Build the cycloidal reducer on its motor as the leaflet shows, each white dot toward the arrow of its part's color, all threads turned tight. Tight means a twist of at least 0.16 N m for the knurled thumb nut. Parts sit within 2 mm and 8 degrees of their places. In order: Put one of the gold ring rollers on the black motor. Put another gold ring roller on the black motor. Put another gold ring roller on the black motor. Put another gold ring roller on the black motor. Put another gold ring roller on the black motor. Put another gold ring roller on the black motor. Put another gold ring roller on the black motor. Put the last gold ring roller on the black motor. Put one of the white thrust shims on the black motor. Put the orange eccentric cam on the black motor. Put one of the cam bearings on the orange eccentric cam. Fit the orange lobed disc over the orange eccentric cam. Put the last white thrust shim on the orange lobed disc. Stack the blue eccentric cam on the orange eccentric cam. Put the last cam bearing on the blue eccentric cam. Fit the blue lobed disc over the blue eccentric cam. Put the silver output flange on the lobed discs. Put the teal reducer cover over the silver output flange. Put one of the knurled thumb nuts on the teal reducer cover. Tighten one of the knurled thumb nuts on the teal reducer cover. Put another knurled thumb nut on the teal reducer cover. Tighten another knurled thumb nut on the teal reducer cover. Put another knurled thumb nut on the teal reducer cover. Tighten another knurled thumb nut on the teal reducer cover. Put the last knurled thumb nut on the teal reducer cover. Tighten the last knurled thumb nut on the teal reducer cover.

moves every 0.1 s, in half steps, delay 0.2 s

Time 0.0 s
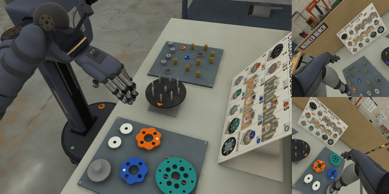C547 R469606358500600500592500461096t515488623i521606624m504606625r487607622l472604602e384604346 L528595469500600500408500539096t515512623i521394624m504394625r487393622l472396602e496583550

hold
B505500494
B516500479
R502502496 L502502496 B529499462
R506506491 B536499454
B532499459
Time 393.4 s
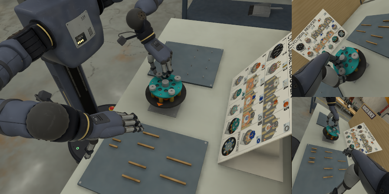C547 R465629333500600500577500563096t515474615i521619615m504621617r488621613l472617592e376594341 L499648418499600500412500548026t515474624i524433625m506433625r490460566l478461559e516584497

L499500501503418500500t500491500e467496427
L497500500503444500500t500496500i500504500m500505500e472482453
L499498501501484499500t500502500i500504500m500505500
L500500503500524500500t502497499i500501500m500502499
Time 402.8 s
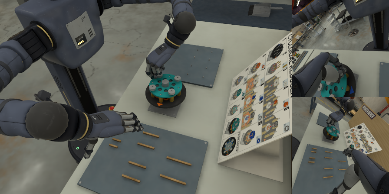C547 R465629333500600500577500563096t515474615i521619615m504621617r488621613l472617592e376595341 L496648418498600499592502538000t526452620i523444625m507443624r490457556l478458551e520606503

Lt489529505i501487502m500486502r500501505l501501506
Lt487531505m499492501
Lt486532505i500498500r500500502l500500502
Lt484533504r500500502l500500502
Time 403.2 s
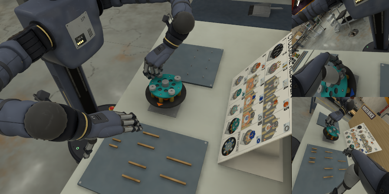C547 R464628333500600500578500563096t515474615i521619615m504621617r488621613l472617592e376595341 L495648419499600500592502538016t525460619i524429626m506430625r490459563l479461558e520606502

Lt482533504r500500502l500500501
Lt493507500r500500502
Lt502492500i500503499m500501499
Lt507476498i499508498m500506498r500500499l500500498
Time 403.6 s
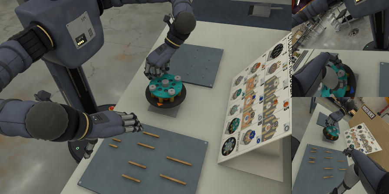C547 R465629333500600500577500563096t515474615i521619615m504621617r488621613l472617592e376595341 L498648418499600499592501539047t509492624i524429626m506430625r490459565l479461559e520606503

Lt507466494i499512497m500511497r500500497
Lt506466491i499513497m500512496l501500497
L500494500500498500500t501503501i501493502m500494502r500501500l501500500
L499470496501498499500i501489503m500492503r500500502l500500502
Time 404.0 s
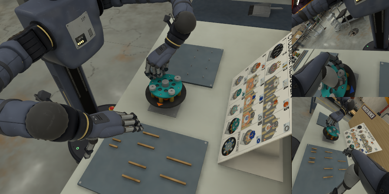C547 R465629333500600500577500563096t515474615i521619615m504621617r488621613l472617592e376595341 L498649419499600500592501539017t515471623i523440623m506437623r490459563l479461557e520606503

L503446500501494499500t500508502i501489502m501492503r500500502l500500502
L516432524500480500500t500504501i500497500m500497501r500500502l500500502
L527436554500470500500t500500501m500500499e506462573
L536452580500464500500t500499500m500501499e504468604
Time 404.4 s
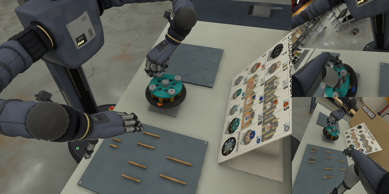C547 R465629333500600500578500563096t515474615i521619615m504621617r488621613l472617592e376595341 L499641419500600500590500543033t515477624i524429626m506429626r490460565l479461559e521601505

L541472594500462500500
L544482600500462500500
L544482600500464500500
L542480599500464500500e473498615
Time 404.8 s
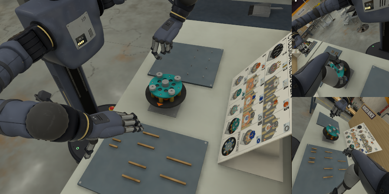C547 R465629333500600500577500563096t515474615i521619615m504621617r488621613l472617592e376595341 L507632436500600500576500565032t515477625i524430625m506430625r490460566l479461560e520598529

L542480599501464501500e467498607
L542482599501464501500t500499500e462502598
L544482597501464499500e458506591
L544482597501464499500e452510588
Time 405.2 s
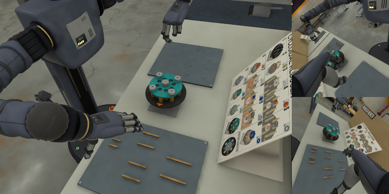C547 R465629333500600500577500563096t515474615i521619615m504621617r488621613l472617592e376595341 L517628460500600500552500585032t515477625i524430625m506430625r490460566l479461560e514598553

L540484593500464500500e452512578
L536490583500468500500e455512564
L529500565501474501500
L518518538501482501500
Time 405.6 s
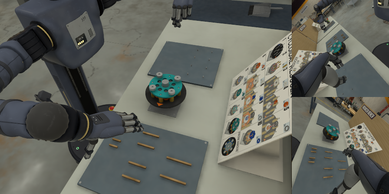C547 R465629333500600500577500563096t515474615i521619615m504621617r488621613l472617592e376595341 L525625478500600499531501595032t515476625i524430625m506430625r490460566l479461560e504600570

L508528515501486499500
L501520504
hold
L500500500
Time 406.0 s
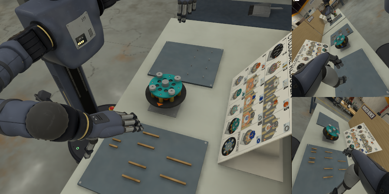C547 R465629333500600500578500563096t515474615i521619615m504621617r488621613l472617592e376595341 L528628485500600500518500598032t515476625i524430625m506430625r490460566l479461560e500603575

hold
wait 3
L501500499
hold
L500500500
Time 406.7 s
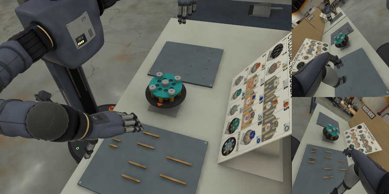C547 R465629333500600500577500563096t515474615i521619615m504621617r488621613l472617592e376595341 L528629485500600500518500598032t515476625i524430625m506430625r490460566l479461560e500603575

hold
hold
hold
hold
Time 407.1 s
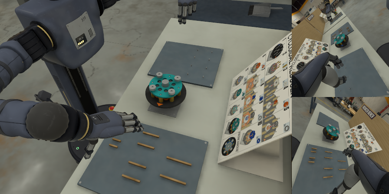C547 R465629333500600500577500563096t515474615i521619615m504621617r488621613l472617592e376595341 L529629485500600500518500598032t515476625i524430625m506430625r490460566l479461560e500603574

hold
hold
hold
hold
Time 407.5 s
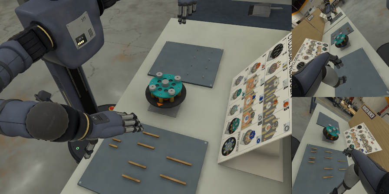C547 R465629333500600500577500563096t515474615i521619615m504621617r488621613l472617592e376595341 L529629485500600500518500598032t515476625i524430625m506430625r490460566l479461560e500603575

done
